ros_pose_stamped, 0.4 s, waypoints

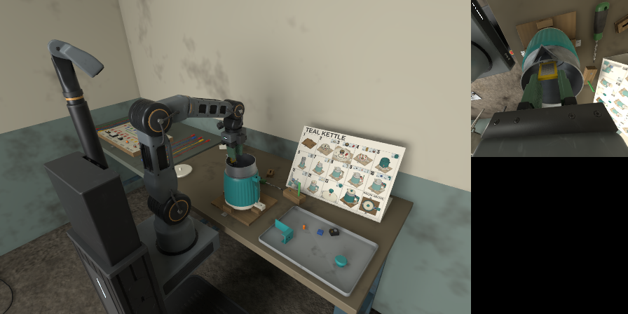R 393 -28 240, 0 0 -100, 100 -8 0, 29. Base. Camera -334 -654 736, 67 57 -47, 63 -78 -6
pose: {position: {x: 0.3933, y: -0.0280, z: 0.2402}, orientation: {x: 0.734, y: 0.679, z: 0.001, w: 0.000}}
gripper: {position: 0.0290}
base: {forward: 0.0000, left: 0.0000, turn_left: 0.000}

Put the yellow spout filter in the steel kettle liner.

pose: {position: {x: 0.3929, y: -0.0280, z: 0.2334}, orientation: {x: 0.734, y: 0.679, z: 0.001, w: 0.000}}
gripper: {position: 0.0241}
